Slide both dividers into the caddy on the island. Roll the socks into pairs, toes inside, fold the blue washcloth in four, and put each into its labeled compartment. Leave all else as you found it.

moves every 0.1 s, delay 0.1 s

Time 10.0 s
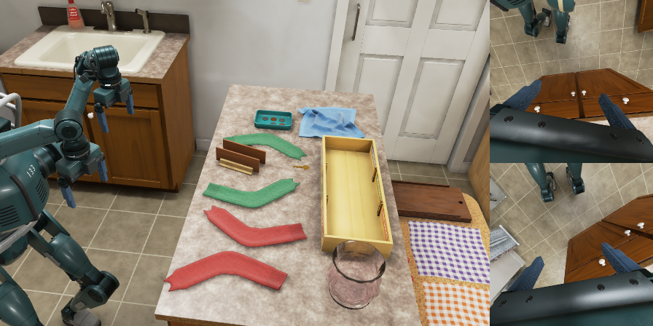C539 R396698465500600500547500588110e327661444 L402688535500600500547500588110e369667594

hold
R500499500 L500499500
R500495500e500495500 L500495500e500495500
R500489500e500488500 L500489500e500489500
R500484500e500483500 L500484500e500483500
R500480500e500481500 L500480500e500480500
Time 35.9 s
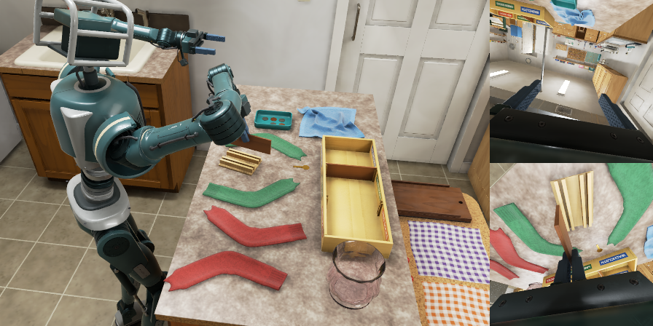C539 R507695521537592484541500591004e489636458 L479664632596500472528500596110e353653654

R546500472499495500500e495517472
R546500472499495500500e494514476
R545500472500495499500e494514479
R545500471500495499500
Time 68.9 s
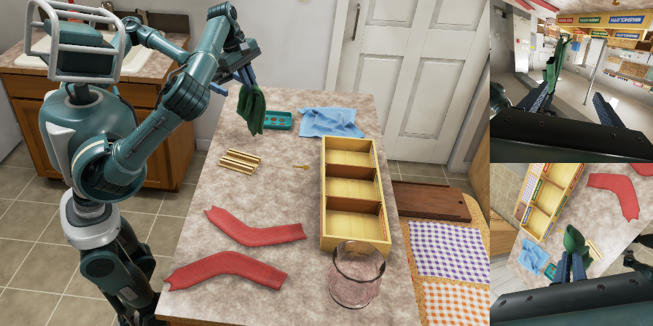C539 R508646520540591493426528439007e470617452 L496664550568500427573500568085e399651633

R503465521498494492500
R503474514498496494500
R502486507
hold
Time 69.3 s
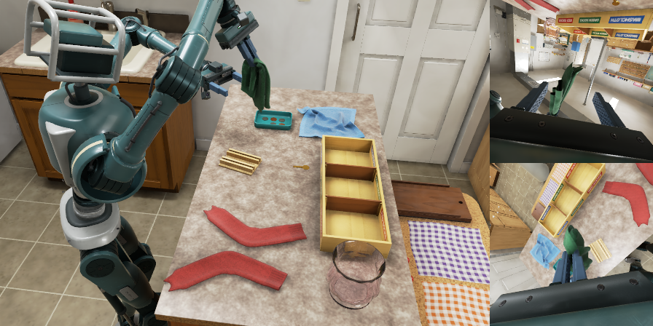C539 R510632528549587494434532432007e465613464 L496664550568500427573500568085e399651633

hold
R500501500
R500500501500500499500
hold
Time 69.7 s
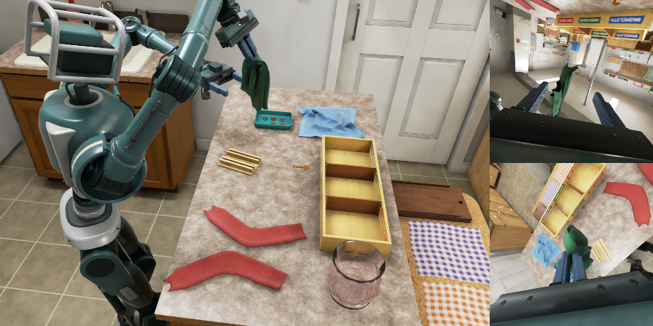C539 R510632528549587494434533432007e464612465 L496664550568500426574500568085e399651633

R500500500
hold
hold
hold
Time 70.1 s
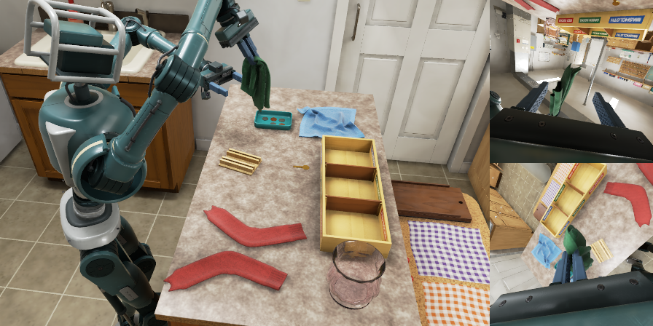C539 R510632528550586494434533432007e464612465 L496664550568500426574500568085e399651633

hold
hold
hold
hold
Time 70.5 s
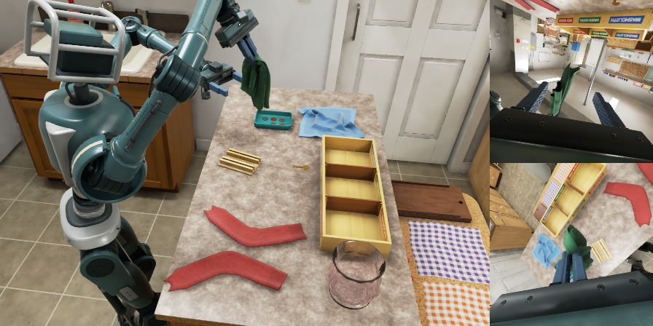C539 R510632528550587494434533432007e464612465 L496664550568500426574500568085e399651633

hold
hold
hold
R496500498 L506500492500501500490
